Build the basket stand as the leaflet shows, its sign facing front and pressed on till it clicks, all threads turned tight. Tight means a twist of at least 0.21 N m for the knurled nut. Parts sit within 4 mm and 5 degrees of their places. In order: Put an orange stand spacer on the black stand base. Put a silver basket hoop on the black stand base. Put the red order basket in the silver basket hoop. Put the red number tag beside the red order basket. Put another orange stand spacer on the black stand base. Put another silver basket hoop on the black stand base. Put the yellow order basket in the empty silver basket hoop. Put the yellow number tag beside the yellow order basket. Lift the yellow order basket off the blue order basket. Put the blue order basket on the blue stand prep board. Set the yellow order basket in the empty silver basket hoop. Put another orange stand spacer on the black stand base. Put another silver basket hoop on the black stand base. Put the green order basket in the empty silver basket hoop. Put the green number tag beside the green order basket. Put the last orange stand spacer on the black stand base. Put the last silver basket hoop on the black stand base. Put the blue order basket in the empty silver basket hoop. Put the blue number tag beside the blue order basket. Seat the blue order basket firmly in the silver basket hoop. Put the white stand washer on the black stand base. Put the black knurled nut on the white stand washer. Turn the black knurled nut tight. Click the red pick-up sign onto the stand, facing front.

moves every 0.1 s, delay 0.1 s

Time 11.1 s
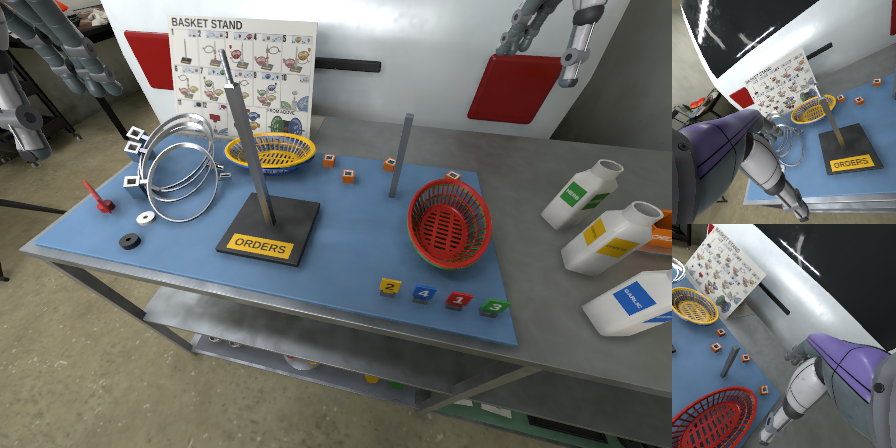C549 R557524338500600500486500599096t515488623i521606624m504606625r487607622e607519274 L438524304500600500514500401096t515512623i521394624m504394625r487393622e380504245 E492549

hold
R500497500 L500497500e500503504
R500490499e497497503 L500490499e502504510
R500482499e495493505 L500483499e503502513
R500476500e494487506 L500477500e505498515
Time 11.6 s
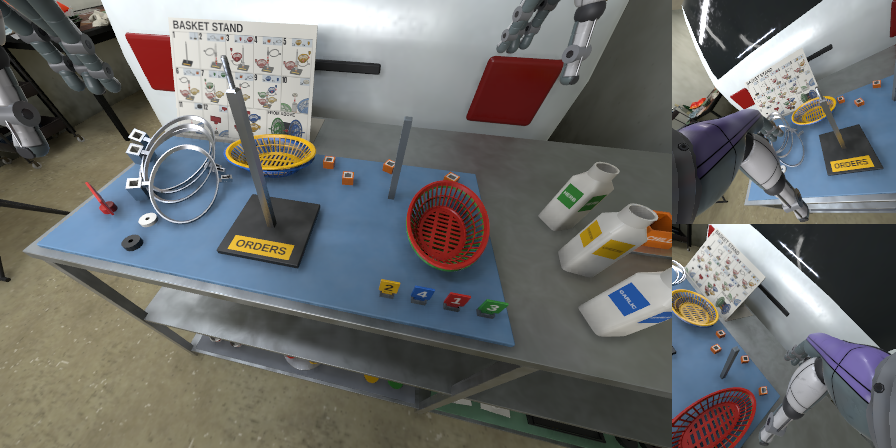C549 R557523339500600500486500599096t515488623i521606624m504606625r487607622e606521275 L438523304500600500514500401096t515512623i521394624m504394625r487393622e380508248 E492549

R500473500501500500500e494483505 L500473500e506493514
R500475500e496482503 L500475500e506490511
R500479500e497481501 L500478500e505490508
R500481500e497483501 L501482501501500500500e505491507
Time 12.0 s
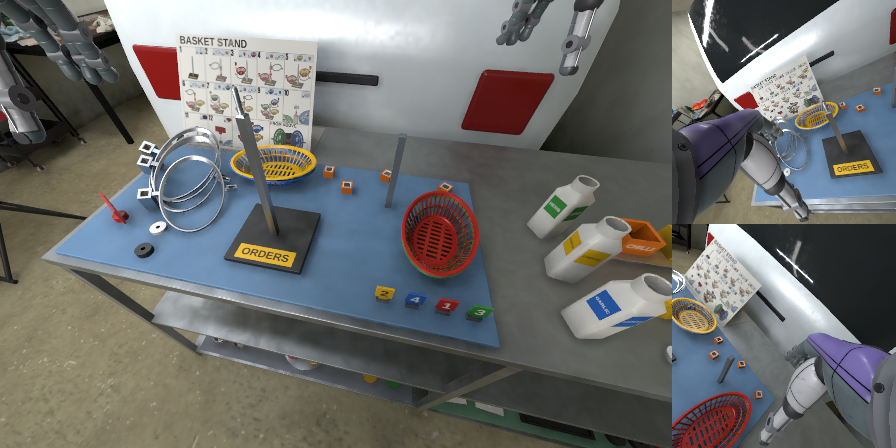C549 R557521341500600501486499599096t515488623i521606624m504606625r487607622e603523279 L437521306500600500514500401096t515512623i521394624m504394625r487393622e382514255 E492549

R500484500e498484500 L500484501e505493507
R500488501499500500500e499485498 L500488500e505495507
L500495501499500500500e505501507
R500500501 Le502504504
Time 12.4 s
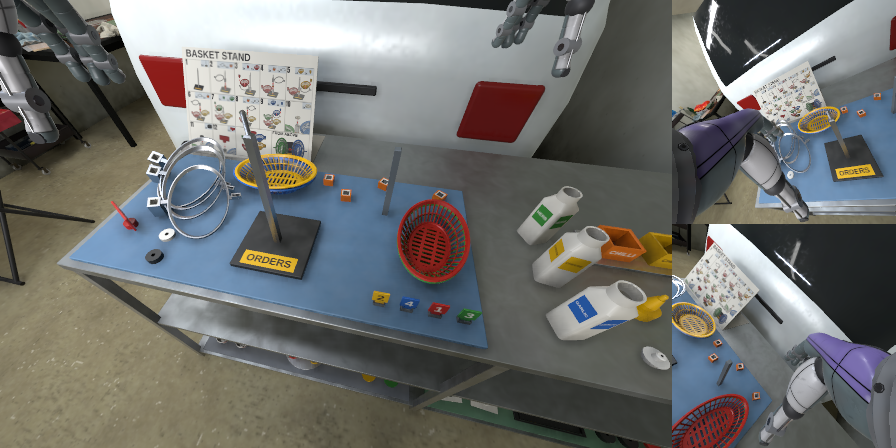C549 R557523343500600500486500599096t515488623i521606624m504606625r487607622e602525281 L437523308501600501514501401096t515512623i521394624m504394625r487393622e384520260 E492549

hold
hold
hold
hold
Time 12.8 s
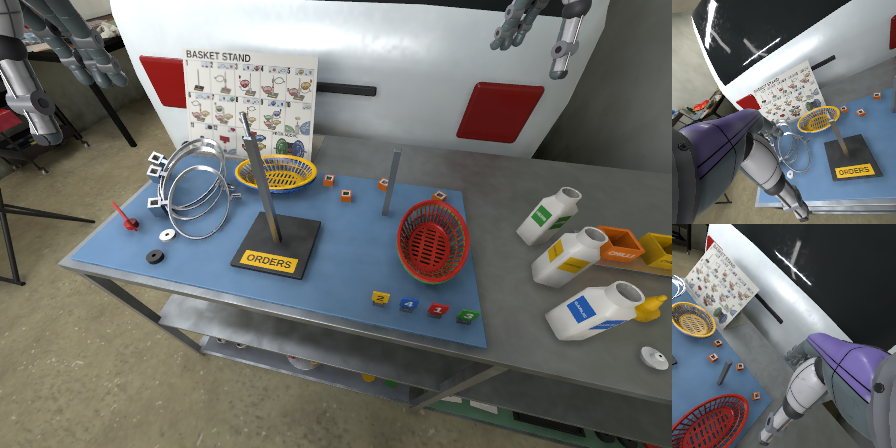C549 R557523343500600500486500599096t515488623i521606624m504606625r487607622e602524281 L437523309501600500514500401096t515512623i521394624m504394625r487393622e385520261 E492549

R499500500
R496501500500499501500
R493502499500497503500
R489502499499495506500e502501498
R486503498499494508500e504499495
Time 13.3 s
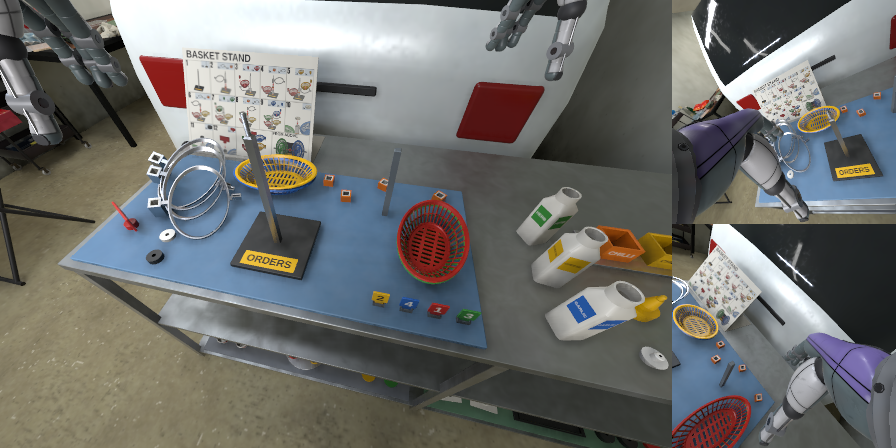C549 R555524343498600500484500599096t515488623i521606624m504606625r487607622e602525281 L437523309500600500514500401096t515512623i521394624m504394625r487393622e385520261 E492549

R482503497499493510500e504500495
R478503496498493512500e503503497
R475503494497492515500e502503498
R473499492496491517500e505502494
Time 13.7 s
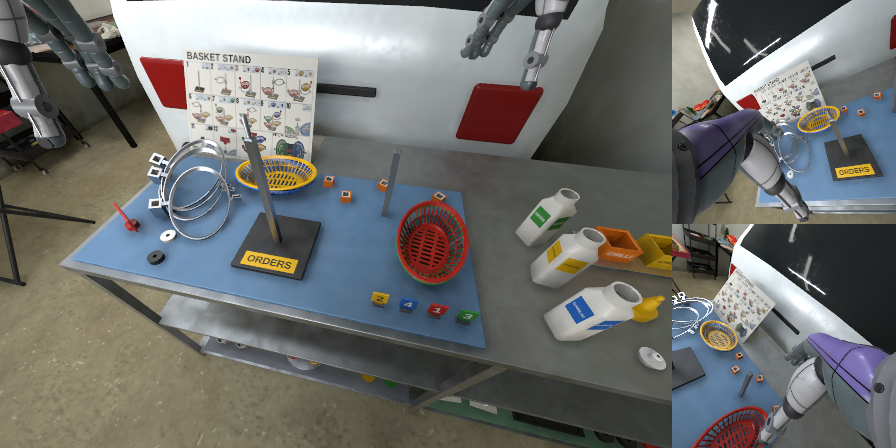C549 R547526341484599497474499597096t515488623i521606624m504606625r487607622e604525279 L437523309500600500514500401096t515512623i521394624m504394625r487393622e385520261 E492549

R471496490496491520500e505502494
R469494488495492523500e505503494
R469489487493493526500e507503491
R471483487491495529500e506502492
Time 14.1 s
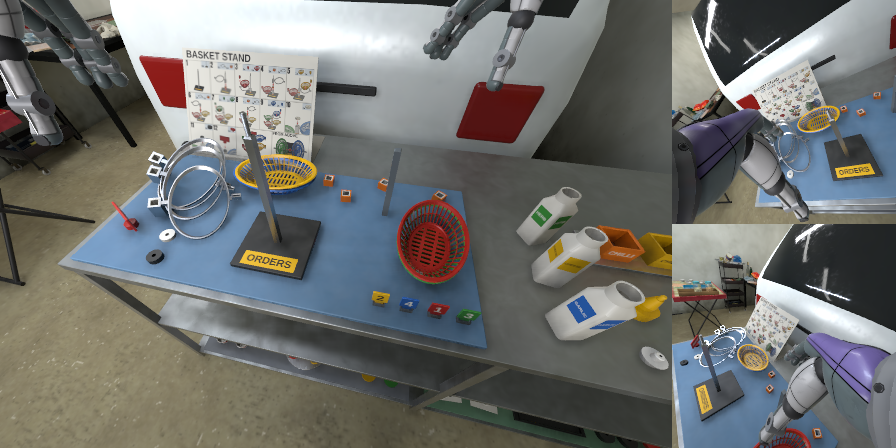C549 R533524337457589487462495592096t515488623i521606624m504606625r487607622e605526277 L437523308500600500514500401096t515512623i521394624m504394625r487393622e385520261 E492549

R473477488489496532500e506504492
R479472491488499533500e508504489
R486467496486501536500e507503490
R494464502483504538500e508504488
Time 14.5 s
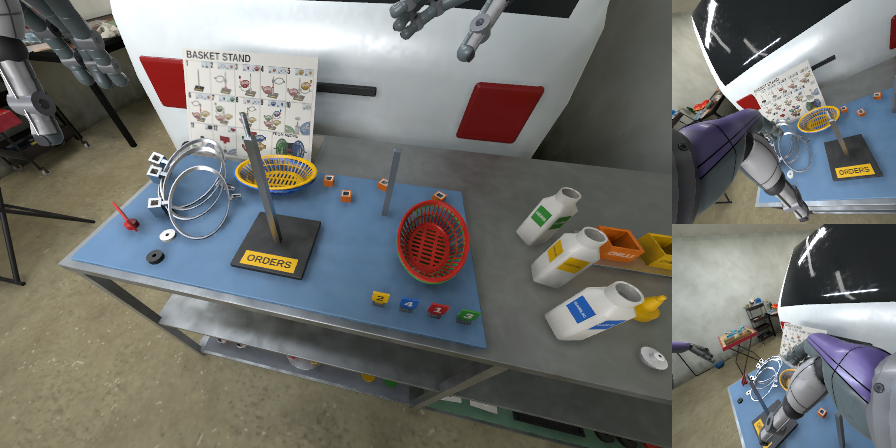C549 R520513331423558472460491591096t515488623i521606624m504606625r487607622e608527273 L437523309500600500514500401096t515512623i521394624m504394625r487393622e385520261 E492549

R503462511481508538500e507503489
R513463520478511539500e508503487
R524468529475514540500e507503488
R534476536472516540500e508502486
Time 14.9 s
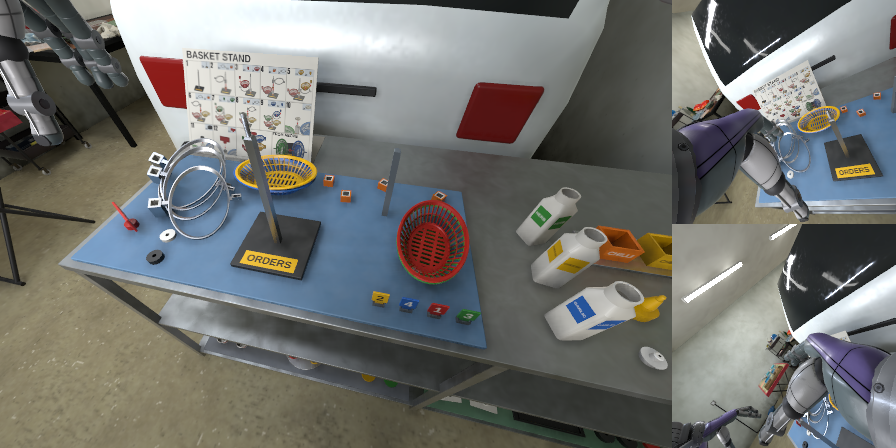C549 R520495335404500474474498596096t515488623i521606624m504606625r487607622e611529269 L437523309500600500514500401096t515512623i521394624m504394625r487393622e385520261 E492549

R539481535465513540500e506500489
R538482528456505544500e506498489
R532483518452496548500e505497490
R528488514450491551500e505496490
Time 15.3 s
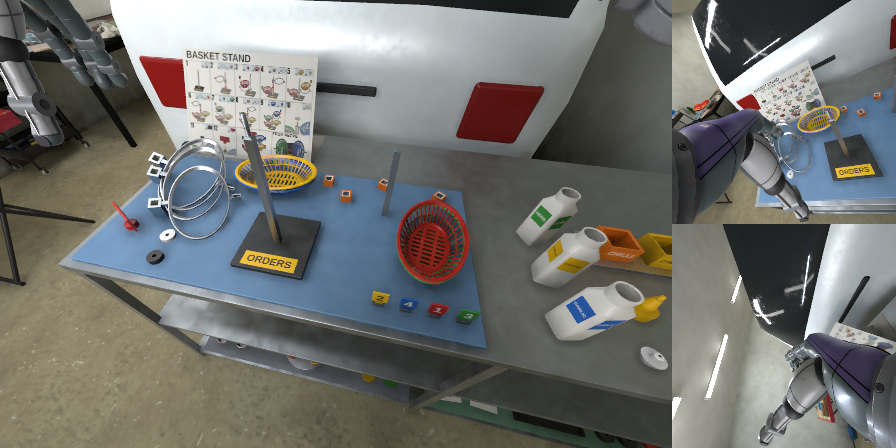C549 R536483350422438507480536591096t515488623i521606624m504606625r487607622e614528263 L437523309500600500514500401096t515512623i521394624m504394625r487393622e385520261 E492549

R525498513450489551500e505493491
R523508513450489551500e504493489
R518517510452490550500e503496491
R513526506450490551500
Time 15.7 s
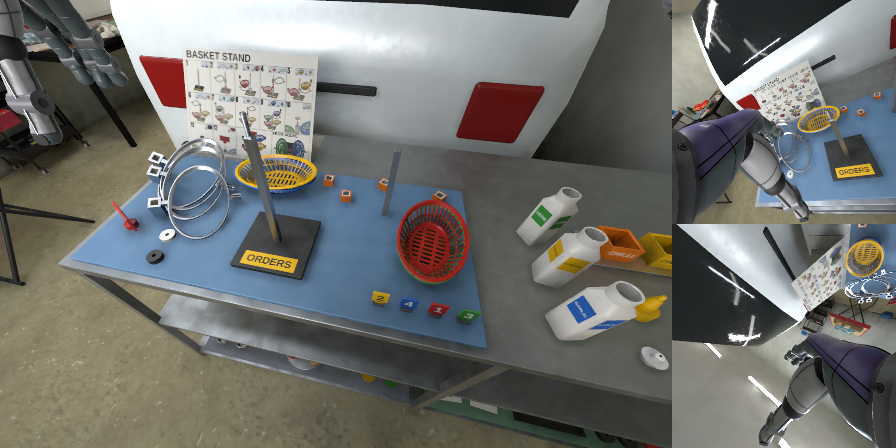C549 R549480358476421557430555546096t515488623i521606624m504606625r487607622e616526259 L437523308501600500514500401096t515512623i521394624m504394625r487393622e385520261 E492549

R506531501452490549500
R503536496451492548500
R508543492452497544500
R522553487452504539500
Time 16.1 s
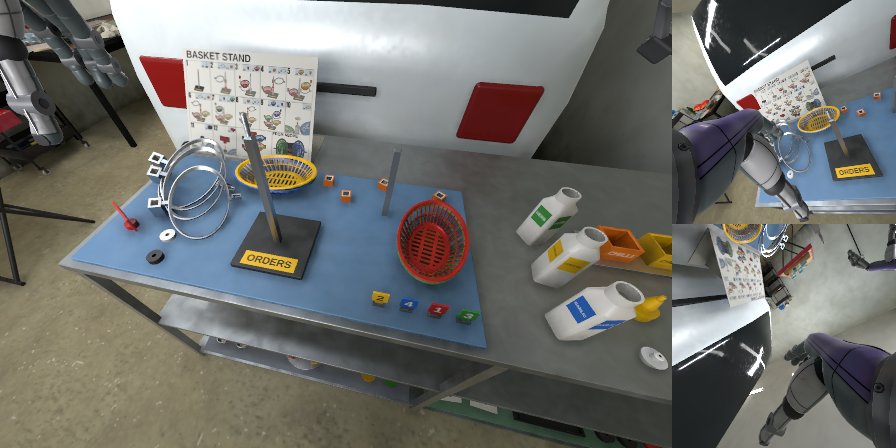C549 R555496361507477597401506509096t515488623i521606624m504606625r487607622e617525255 L437523309500600500514500401096t515512623i521394624m504394625r487393622e385520261 E492549

R535559480453510531500
R539562471453513527500
R533558463455514526500e507499467
R524550457458513525500e505501469
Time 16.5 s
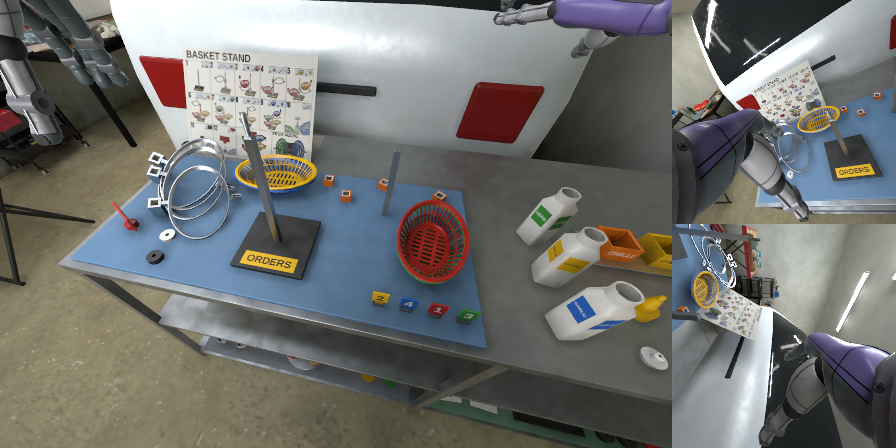C549 R568524351512552585411468533096t515488623i521606624m504606625r487607622e621525242 L437523309501600500514500401096t515512623i521394624m504394625r487393622e385520261 E492549

R517541453462511523500e503502471
R511533451464510521500
R507527450466509520500
R503519453470508519500
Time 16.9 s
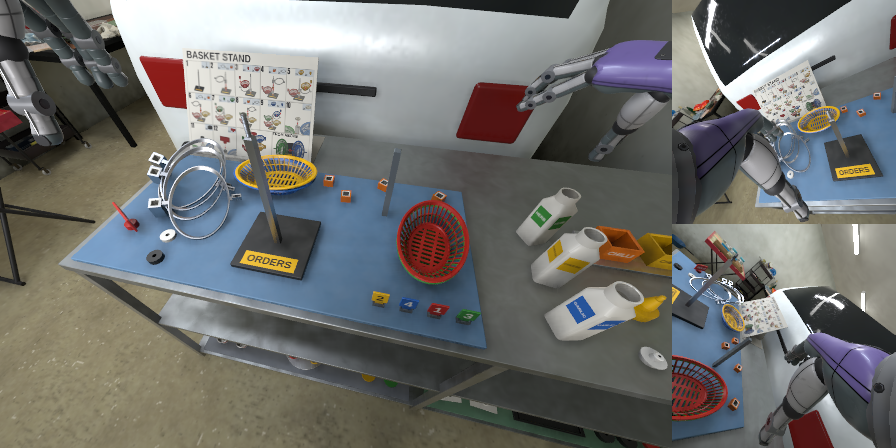C549 R575545329497592539433469567096t515488623i521606624m504606625r487607622e622525229 L437523309500600500514500401096t515512623i521394624m504394625r487393622e385520261 E492549

R500512456473506517500
R498507460476505515500e498501484
R497504465479504513500e498502486
R496501469482503511500e498500488
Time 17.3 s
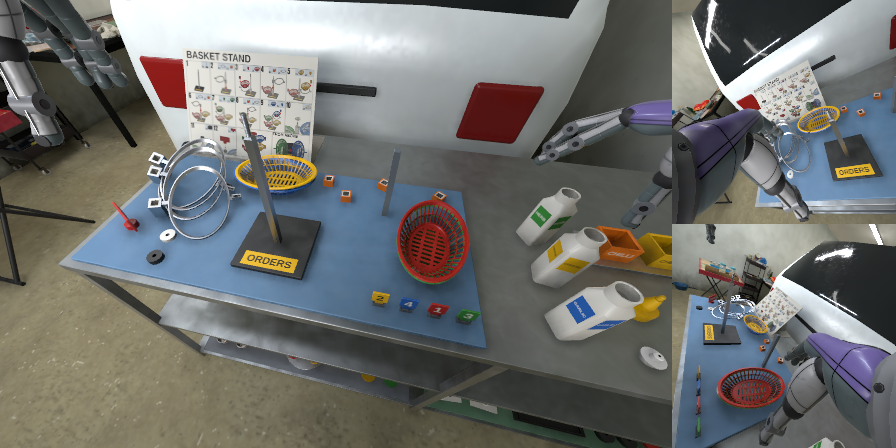C549 R575551308473596501447485584096t515488623i521606624m504606625r487607622e621524219 L437523309501600500514500401096t515512623i521394624m504394625r487393622e385520261 E492549

R497499475486502509500e498499490
R498499480488502508500e498499492
R498499485491502506500e499502493
R499498491495501503500e499500496
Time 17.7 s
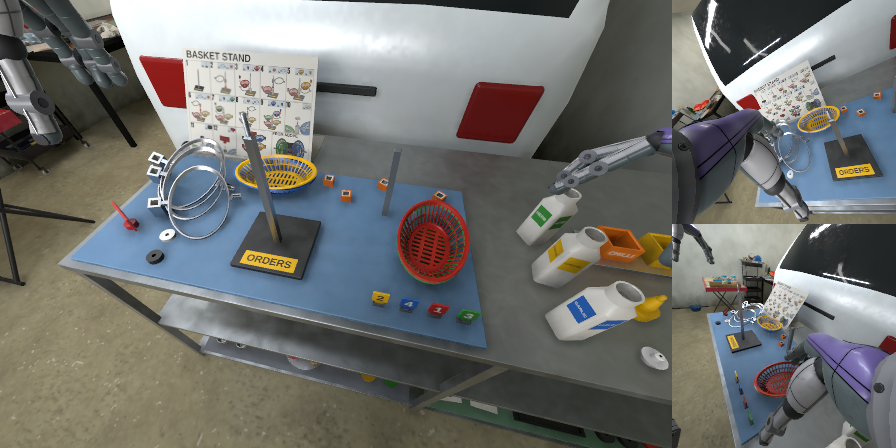C549 R573551296460590482452496588096t515488623i521606624m504606625r487607622e620524213 L437523308500600500514500401096t515512623i521394624m504394625r487393622e385520261 E492549

R499499496498500501500e500500498
R499501499499500501500e500501501
hold
hold
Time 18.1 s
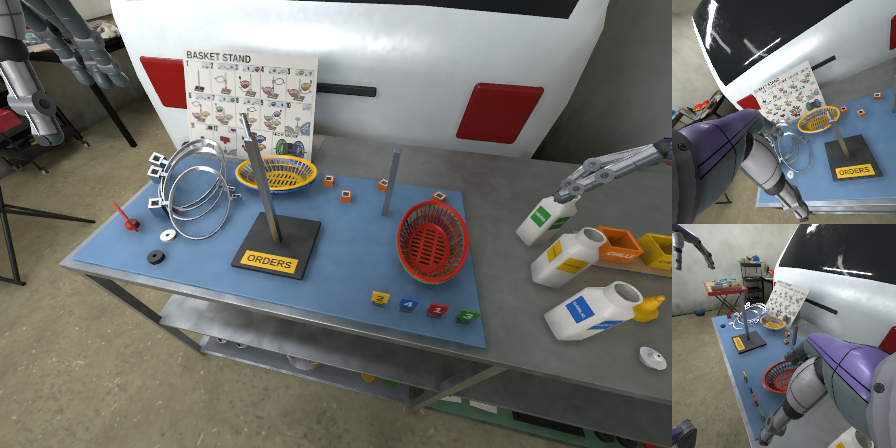C549 R572551292456587477453500588096t515488623i521606624m504606625r487607622e620525212 L437523309500600500514500401096t515512623i521394624m504394625r487393622e385520261 E492549

hold
R500491500500501498500
R500481500501501497500
R499470499503502495500
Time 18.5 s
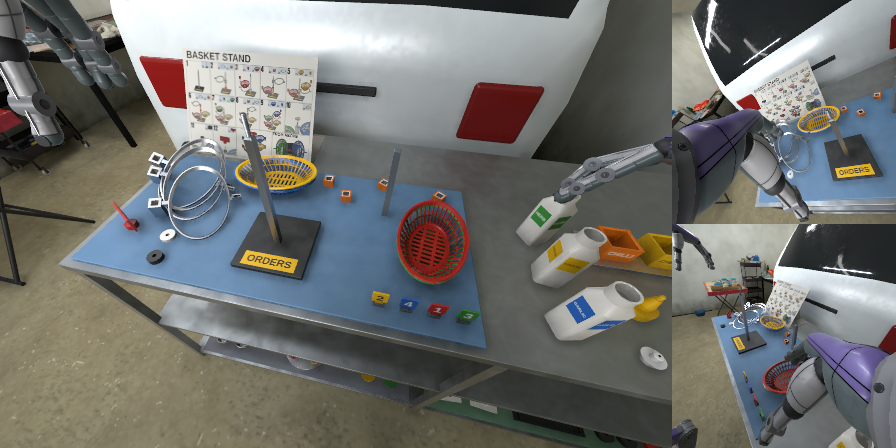C549 R572551292456587477453500589096t515488623i521606624m504606625r487607622e620525212 L437523309500600500514500401096t515512623i521394624m504394625r487393622e385520261 E492549

R499460499503504494500
R499455499503504493500
R499458500503503493500
R499466500503503495500e503501519
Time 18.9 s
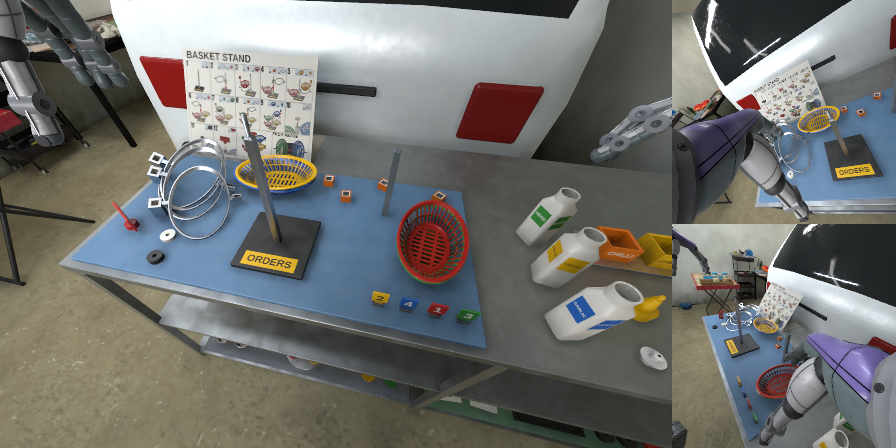C549 R572534292463591483458500591096t515488623i521606624m504606625r487607622e621523216 L437523309500600500514500401096t515512623i521394624m504394625r487393622e385520261 E492549

R499478499502502497500
R500488499
hold
hold
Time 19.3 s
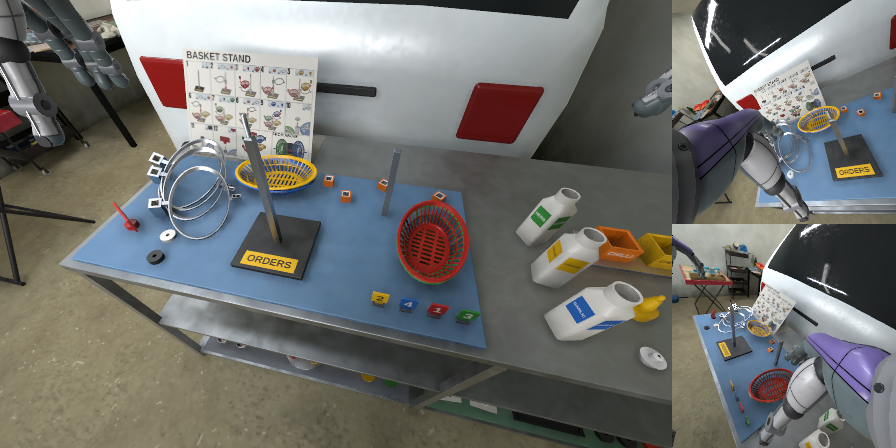C549 R572523292468594487461500592096t515488623i521606624m504606625r487607622e621523222 L437523309500600500514500401096t515512623i521394624m504394625r487393622e385520261 E492549

hold
hold
B501502500
B502505499
B503508499
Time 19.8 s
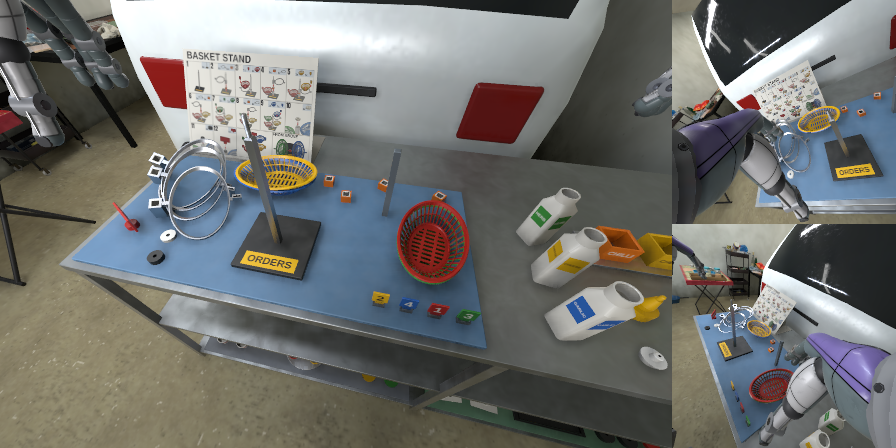C549 R572523292468594487461500592096t515488623i521606624m504606625r487607622e621523222 L437523309500600500514500401096t515512623i521394624m504394625r487393622e385520261 E492549

B504510499
B505513499
B506515499
B508518498
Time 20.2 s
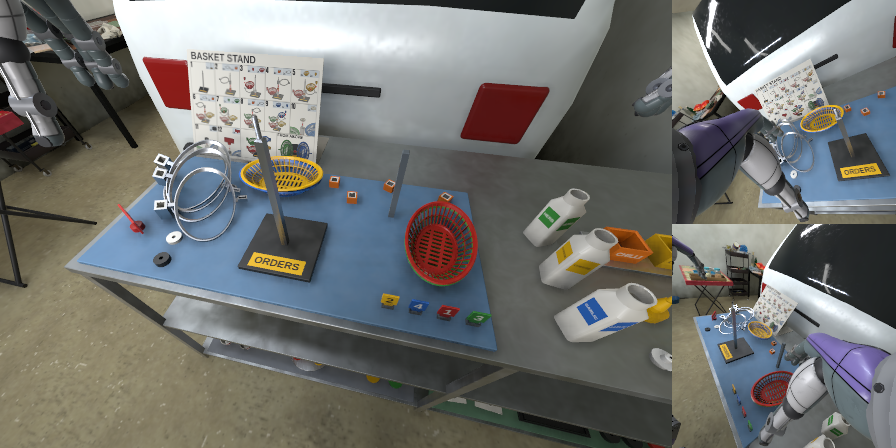C549 R572523292468594487461500592096t515488623i521606624m504606625r487607622e622523222 L437523309500600500514500401096t515512623i521394624m504394625r487393622e385520261 E492549

B509520498
B509522498
B509524498
L500500499 B510526497
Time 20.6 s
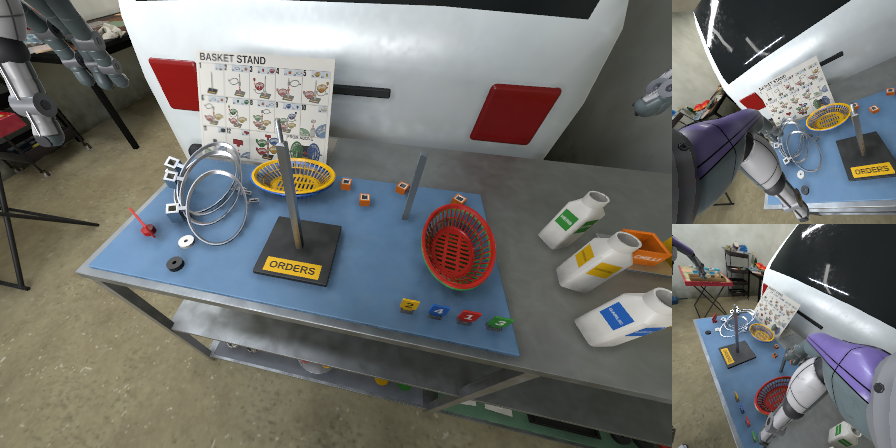C549 R572523292468594487461500592096t515488623i521606624m504606625r487607622e623523222 L437523309500600500514500401096t515512623i521394624m504394625r487393622e386520261 E492549

B512527497
B513530497
B513532497
B513533496
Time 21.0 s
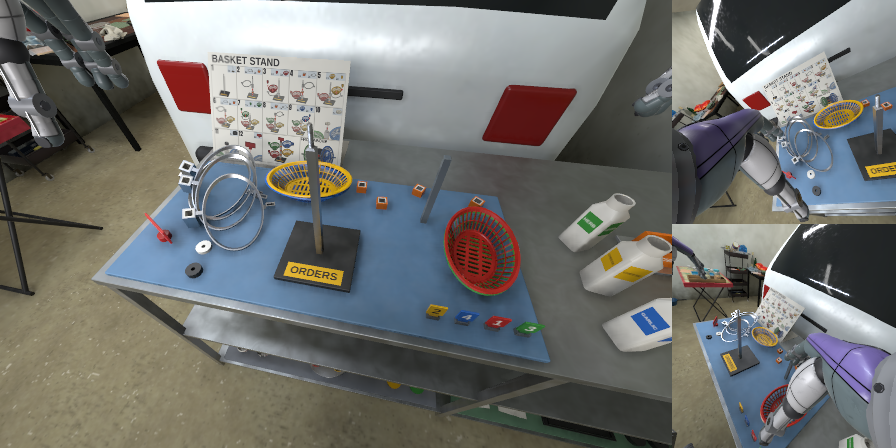C549 R572523292468594487461500592096t515488623i521606624m504606625r487607622e623523222 L437523308500600500514500401096t515512623i521394624m504394625r487393622e386520260 E492549

B514534496
B515536496
B516537497
B515537497
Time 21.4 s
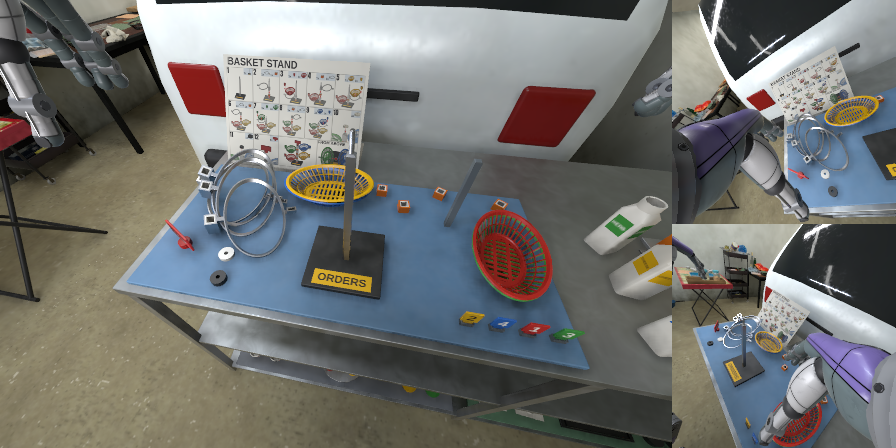C549 R572523292468594487461500592096t515488623i521606624m504606625r487607622e623523222 L437523309500600500514500401096t515512623i521394624m504394625r487393622e387521260 E492549

B515538496
B516539495
B517539496
B517540496
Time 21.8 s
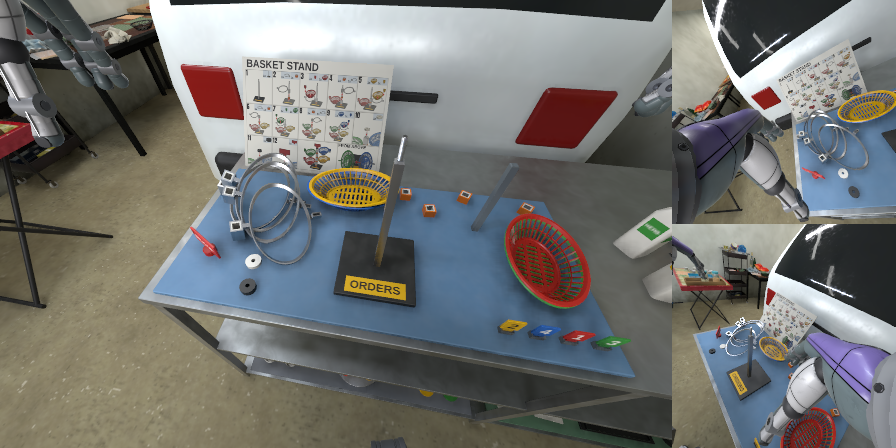C549 R572523292468594487461500592096t515488623i521606624m504606625r487607622e624523222 L437523309500600500514500401096t515512623i521394624m504394625r487393622e387521260 E492549

B517540496
B516539496
B516540496
B516539496
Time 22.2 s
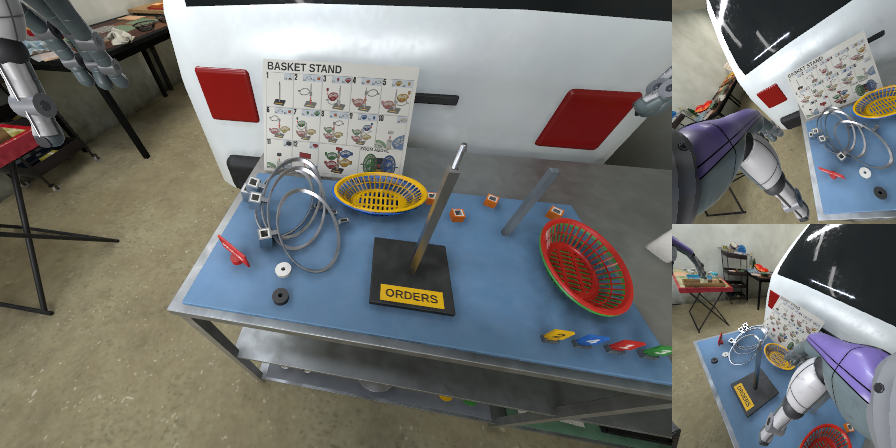C549 R572523292468594487461500592096t515488623i521606624m504606625r487607622e624523222 L437523309500600500514500401096t515512623i521394624m504394625r487393622e387521260 E492549

B516538496
B516538496
B515537496
B514535497
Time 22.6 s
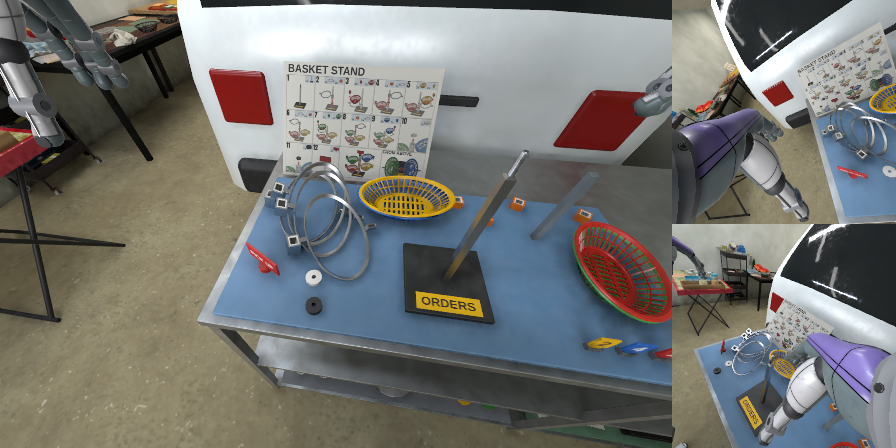C549 R572523292468594487461500592096t515488623i521606624m504606625r487607622e624523222 L437523309500600500514500401096t515512623i521394624m504394625r487393622e387520260 E492549

R501500500 B514535497
B514534497
B513532496
B512529497
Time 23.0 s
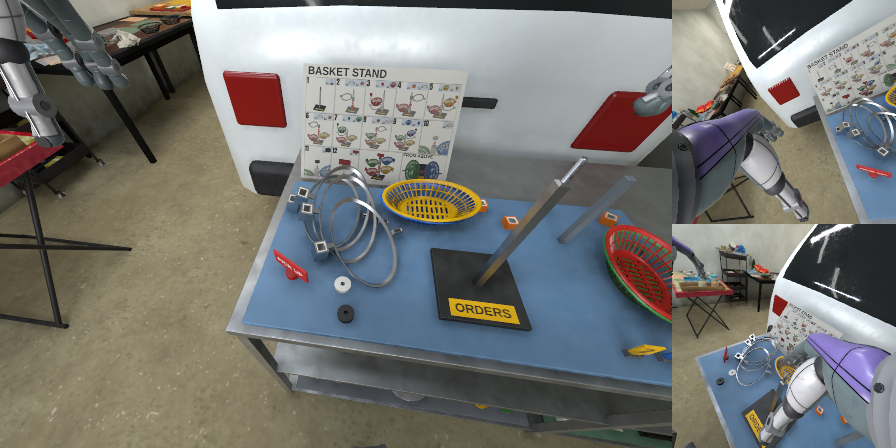C549 R572523292468594487461500592096t515488623i521606624m504606625r487607622e624523222 L437523309501600500514500401096t515512623i521394624m504394625r487393622e387520260 E492549

B512528497
B511526497
B510524497
B509522498
